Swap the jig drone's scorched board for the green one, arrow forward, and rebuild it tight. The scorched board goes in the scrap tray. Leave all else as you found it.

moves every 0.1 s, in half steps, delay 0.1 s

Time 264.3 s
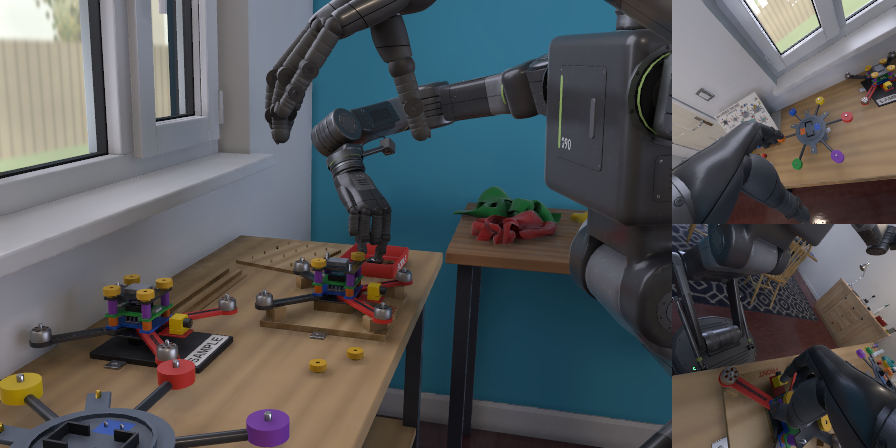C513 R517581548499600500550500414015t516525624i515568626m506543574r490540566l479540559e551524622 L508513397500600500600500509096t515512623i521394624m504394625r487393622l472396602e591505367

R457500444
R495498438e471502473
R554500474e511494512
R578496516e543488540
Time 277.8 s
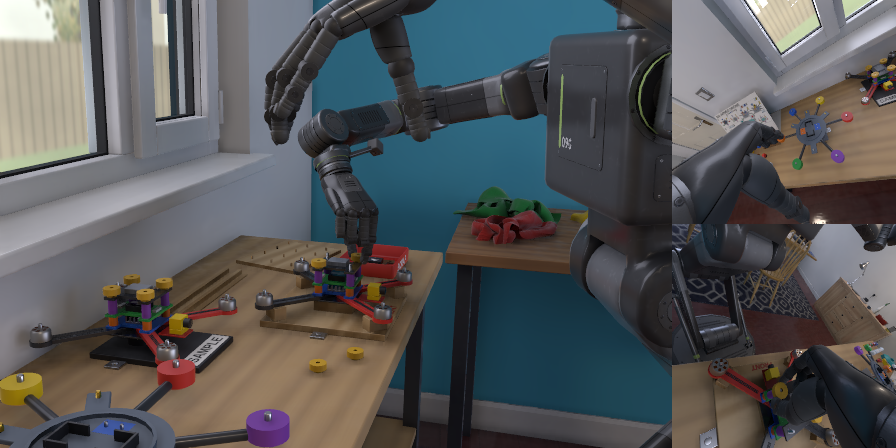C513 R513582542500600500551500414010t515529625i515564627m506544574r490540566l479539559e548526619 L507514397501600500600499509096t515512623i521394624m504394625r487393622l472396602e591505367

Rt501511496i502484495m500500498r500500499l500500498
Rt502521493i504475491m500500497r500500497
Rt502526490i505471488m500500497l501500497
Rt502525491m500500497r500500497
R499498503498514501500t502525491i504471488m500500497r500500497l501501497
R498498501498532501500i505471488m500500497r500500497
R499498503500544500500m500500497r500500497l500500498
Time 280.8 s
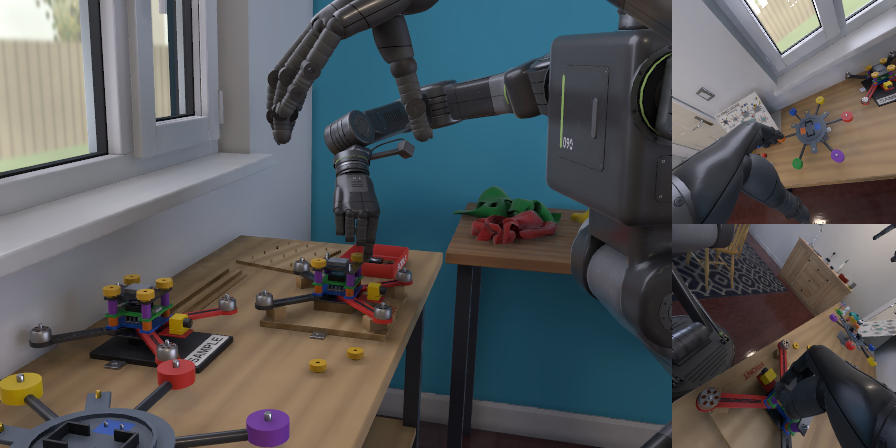C513 R516582542501600500512500401000t523547618i520553624m506545563r490543556l478541551e556523625 L508514396500600500600500509096t515512623i521394624m504394625r487393622l472396602e591505367

R491500505500502500500t493470505i495523503m500500506r500499505l501498505
R491492505t491468506i496523503m500500505l500499503
R494480506498504501500t490473504i498511501r500500502l500500502
R497464495t497494501i499502500m500500502r500500502
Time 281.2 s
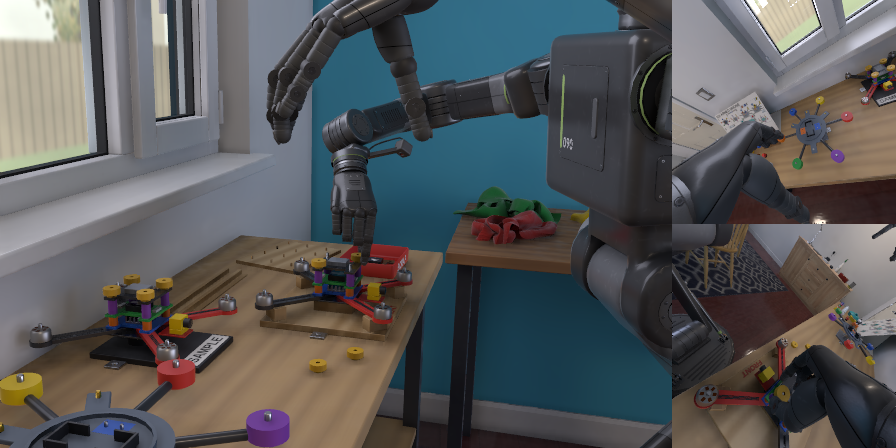C513 R515581542501600500512500401022t517522623i515575627m506544570r490541561l478539557e555523625 L507514397500600500600500509096t515512623i521394624m504394625r487393622l472396602e591505367

R495458475499504503500t501503501m500500502r500500502l501500502
R489468444501508502500t502506500m500500502r500500502
R479484411500514500500t501505500m500500502r500500502
R472498385500518500500e421514430
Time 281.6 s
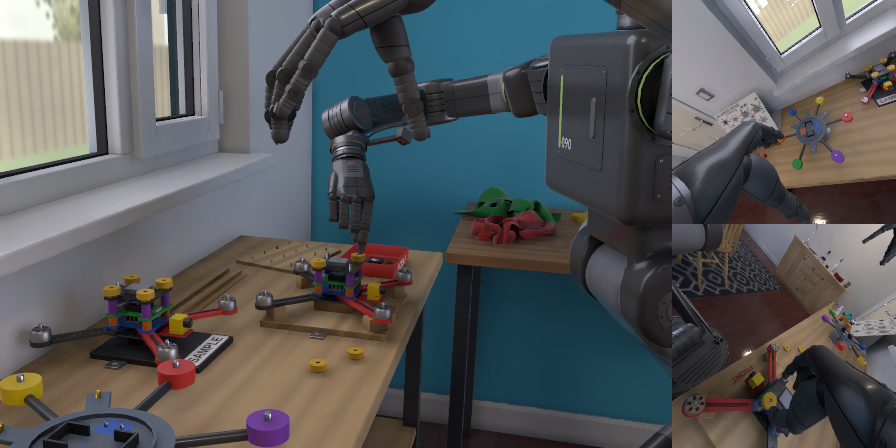C513 R513575538499600500509500400028t515517624i514577627m506543573r490541564l479539559e553522624 L507514397501600500600499509096t515512623i521394624m504394625r487393622l472396602e591505367

R467508372500518500500r500499501e415514415
R465512366500520500500r500499501e415512403
R468520366500520500500
R469524368498520501500
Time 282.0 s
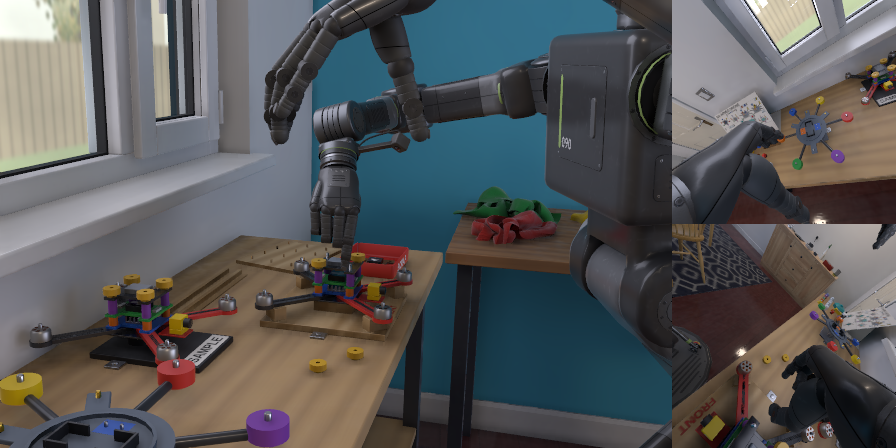C513 R506576510501600501494501400026t515519624i514577627m506543574r490540566l479539559e533526602 L507514397501600500600499509096t515512623i521394624m504394625r487393622l472396602e591505367

R469528373499518503500
R472538385499518503500
R477550407499516503500
R485560437498514501500
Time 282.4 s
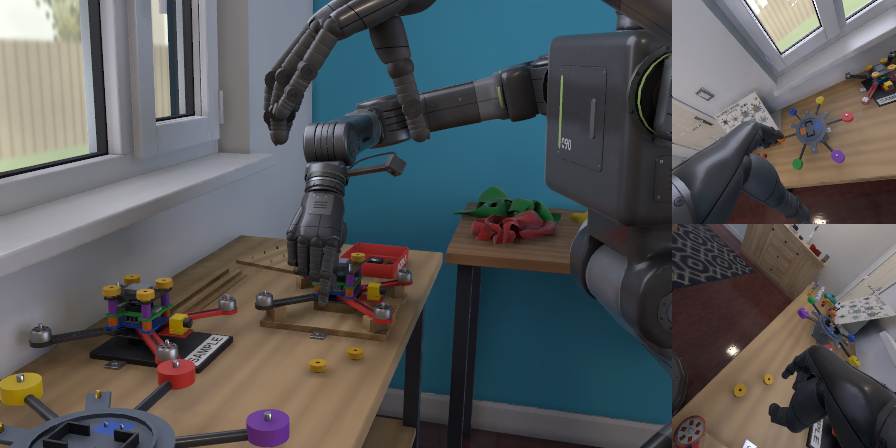C513 R500583485500600501482501402026t515520624i514577627m506543574r490540566l479539559e524531581 L507514396501600500600499509096t515512623i521394624m504394625r487393622l472396602e591505367

R492562465498512501500t500501501e498530460
R496552484498508501500
R498536497499506503500
R500520500
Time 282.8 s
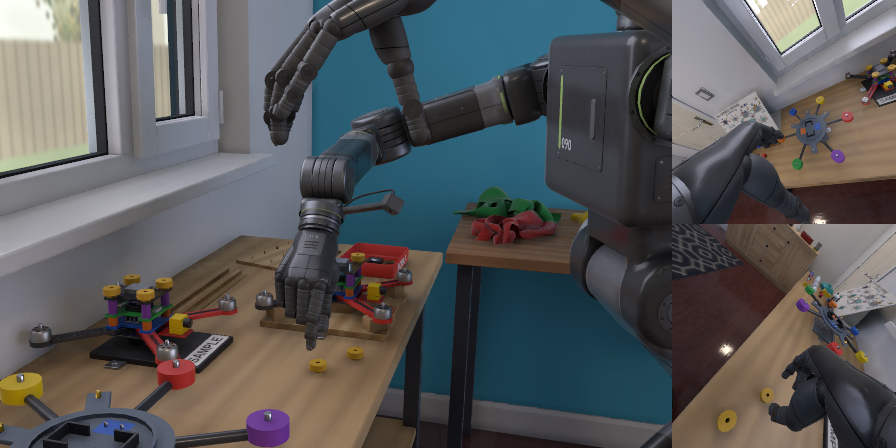C513 R498594478501600500475500403025t515520625i514577627m506543574r490540566l479539559e524536576 L507514397501600500600499509096t515512623i521394624m504394625r487393622l472396602e591505367

R502510503
R502504503
hold
hold
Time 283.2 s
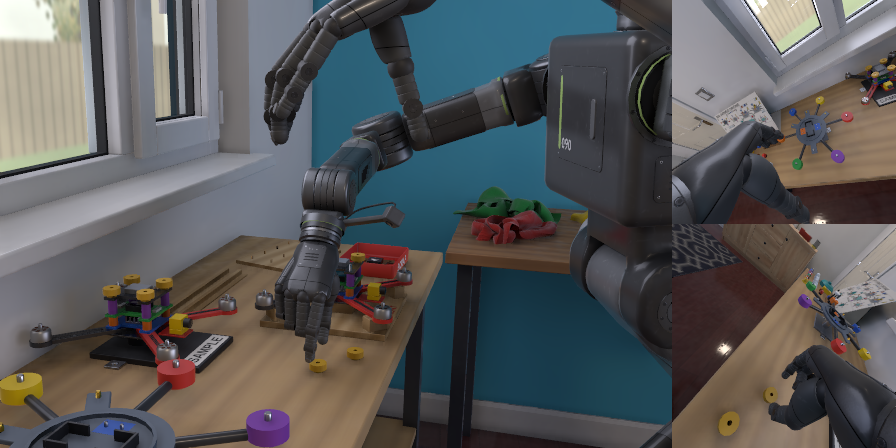C513 R498597478500600500474500403025t515520625i514577627m506543574r490540566l479539559e525537576 L507514397501600500600499509096t515512623i521394624m504394625r487393622l472396602e591505367

hold
hold
hold
R502496503
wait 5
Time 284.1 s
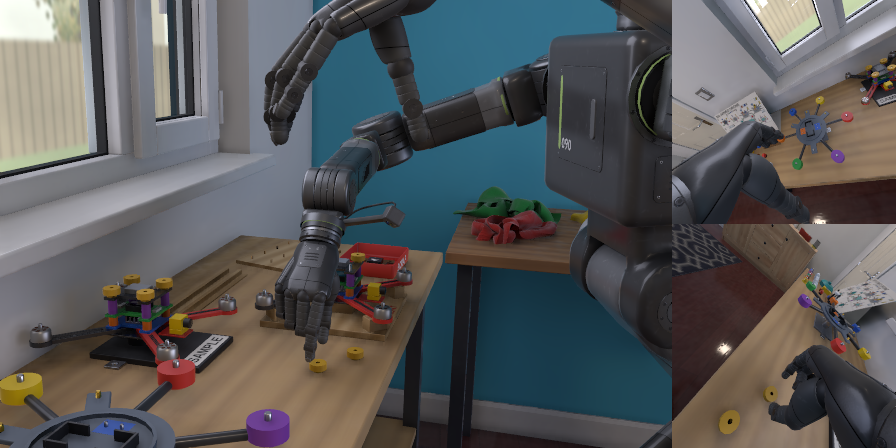C513 R498597478500600500474500403025t515520625i514577627m506543574r490540566l479539559e525537576 L507514396501600500600499509096t515512623i521394624m504394625r487393622l472396602e591505367

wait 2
R503504501t500502500i500498500
R504512502
R505522502
R504526502
R503524501
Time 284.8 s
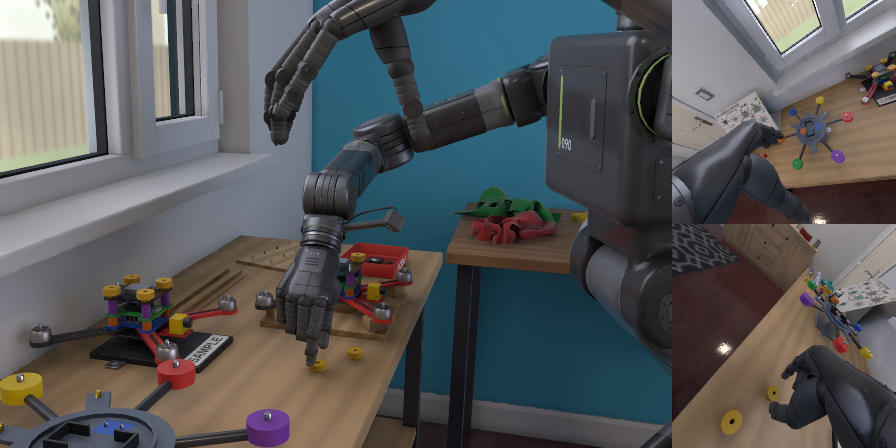C513 R498600478500600500474500403022t515522625i514576627m506543574r490540566l479539559e525539575 L507514397501600500600499509096t515512623i521394624m504394625r487393622l472396602e591505367

R501520502
hold
R502502503
hold
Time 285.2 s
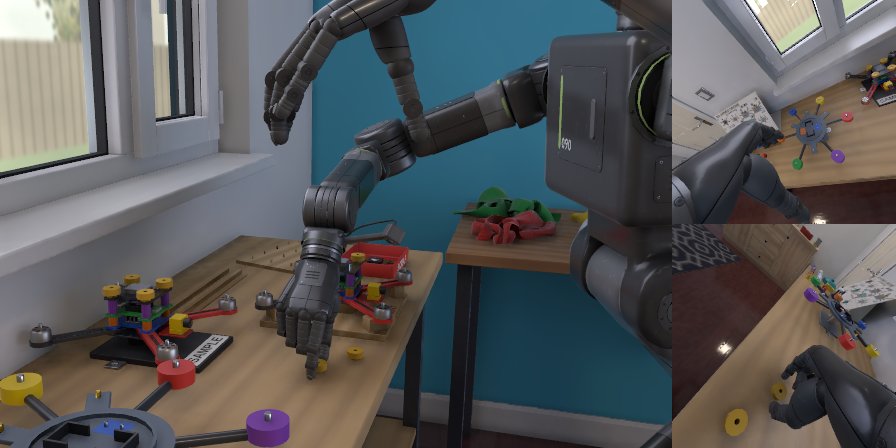C513 R498603478500600500474500403022t515522625i514576627m506543574r490540566l479539559e526541575 L507514396501600500600499509096t515512623i521394624m504394625r487393622l472396602e591505367

hold
hold
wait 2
Rt500505500i501487500
Ri501486500
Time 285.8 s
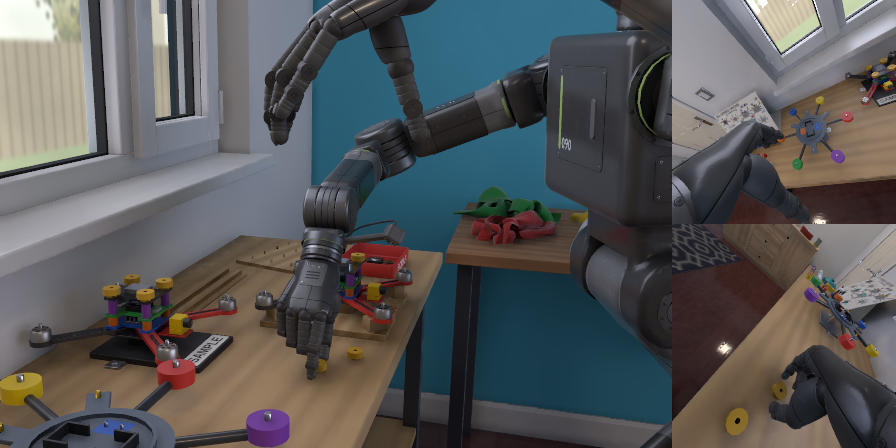C513 R498603478500600500474500403020t515523625i514573628m506543574r490540566l479539559e526541575 L507514397501600500600499509096t515512623i521394624m504394625r487393622l472396602e591505367

Rt500505500i501486500
Rt500505500i501489499
Rt500502499
Rt500508498i502488497m500500499r500500499
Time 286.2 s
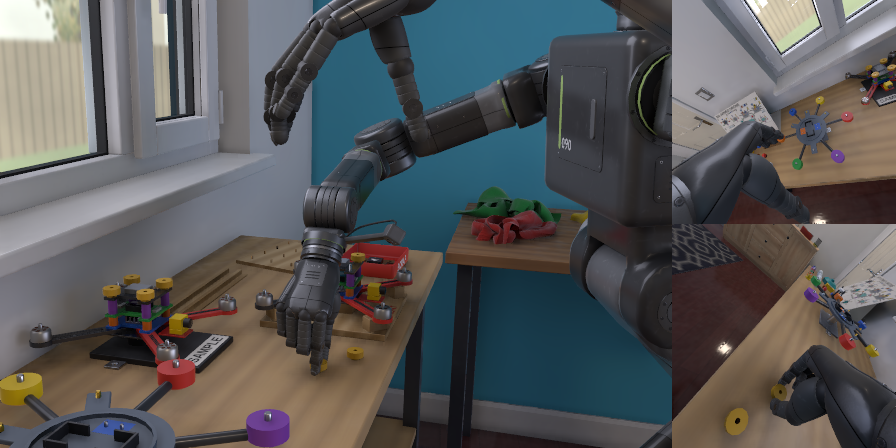C513 R498603478500600500474500403011t515526625i515561628m506543574r490540566l479539559e526541575 L507514397501600500600499509096t515512623i521394624m504394625r487393622l472396602e591505367

Rt501515495i503483494m500500497r500500497l500500497
Rt501519495i503481493
R501492502m500500497r500500497l501500497
R503474501t502517495m500500497r500500497l501501498
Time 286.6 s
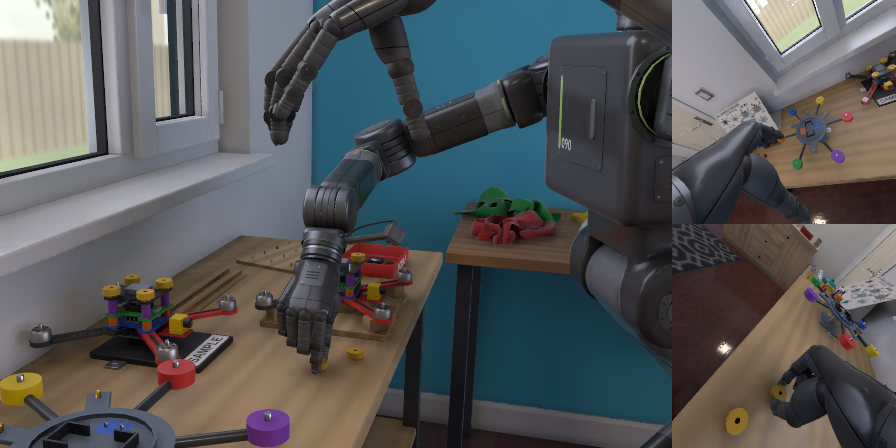C513 R498603478500600500474500403010t515526625i515559627m506543571r490540563l479540556e526541575 L507514397501600500600499509096t515512623i521394624m504394625r487393622l472396602e591505367

R502448503499502498500i503481493m500500497l501501498
R503420510499508498500m500500497r500500497l500500498
R506406527500514500500e494452533
R513410555500518500500m500500497r500501497l500500498e503452558
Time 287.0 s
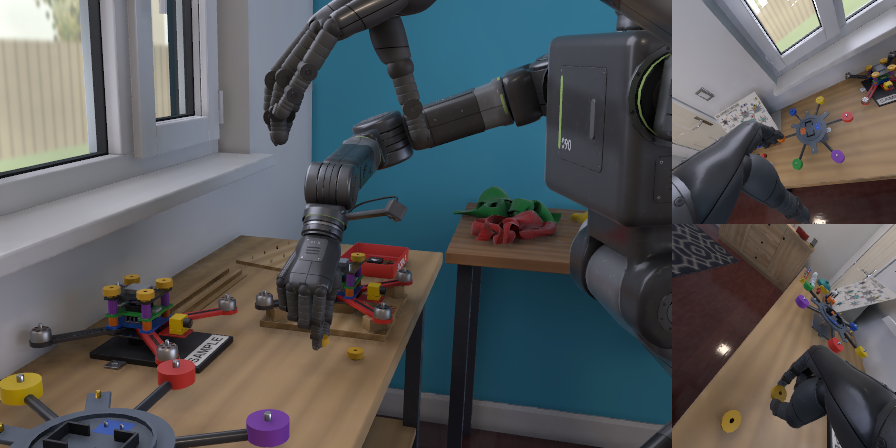C513 R499592479500600500471500404010t515526624i516558627m506544567r490540560l479540554e525537577 L507514396501600500600499509096t515512623i521394624m504394625r487393622l472396602e591505367

R518426584500522500500e517458582
R526448611500526500500m500500497r500501498l500501498
R529462624500528500500
R529470628500526500500
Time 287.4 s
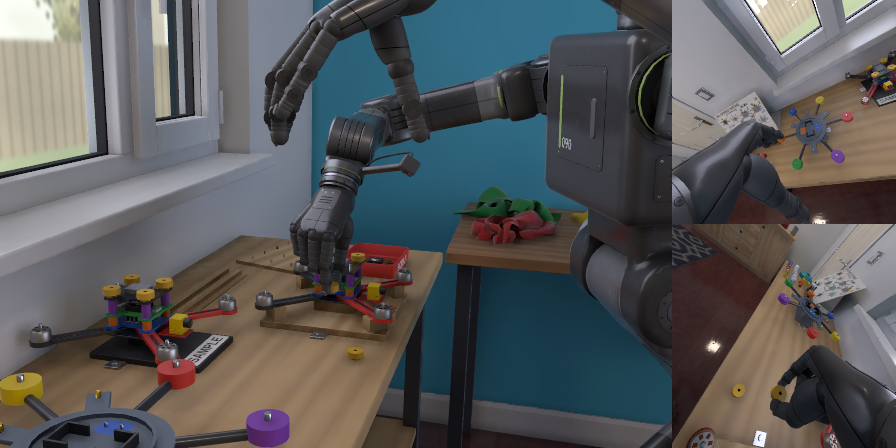C513 R503579497500600500456500410010t515526624i516558627m507544564r490541557l478541552e528529593 L507514397501600500600499509096t515512623i521394624m504394625r487393622l472396602e591505367

R529476619501524497500m500501499r500501499l500501499
R525482610501522497500
R522488591502518499500
R518496573500514500500r499501500
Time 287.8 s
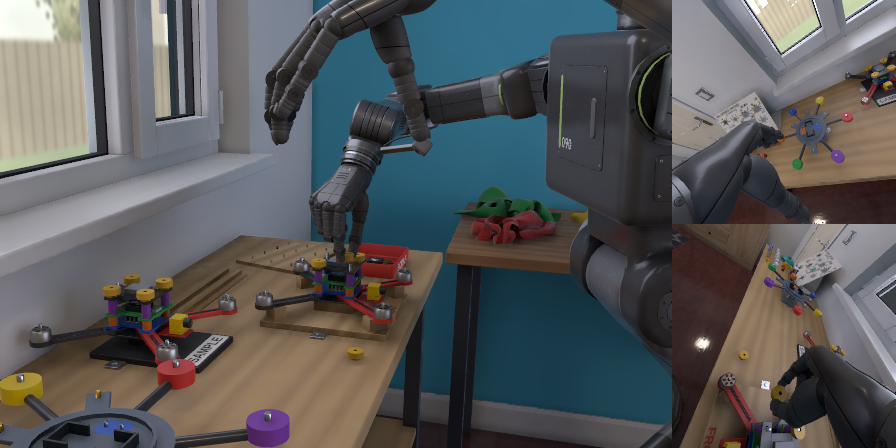C513 R508574522500600500441500419011t515526624i516558627m507545563r490542556l478542551e545524617 L507514397501600500600499509096t515512623i521394624m504394625r487393622l472396602e591505367

R513504555500512500500
R507512533
R503514514502504499500
R501510502e497496499
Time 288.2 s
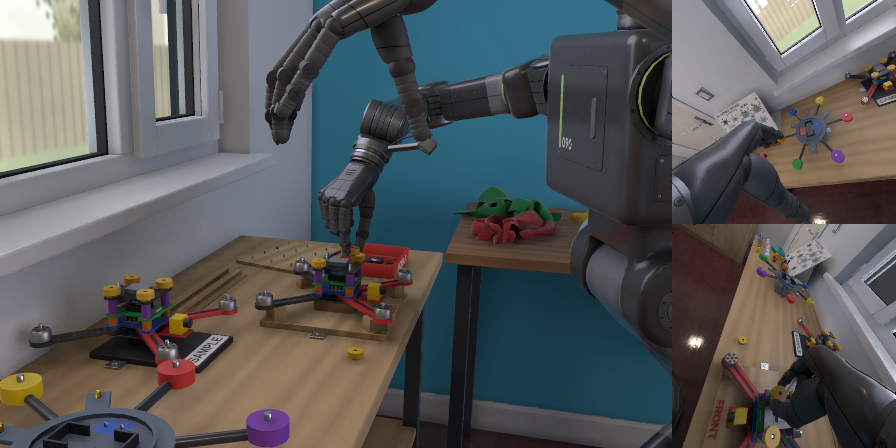C513 R510576529500600499437499423011t515526624i516558627m507545563r489543556l478542551e551524622 L507514397501600500600499509096t515512623i521394624m504394625r487393622l472396602e591505367

R500504500
hold
R501500502
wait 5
R500498500
hold
hold
hold
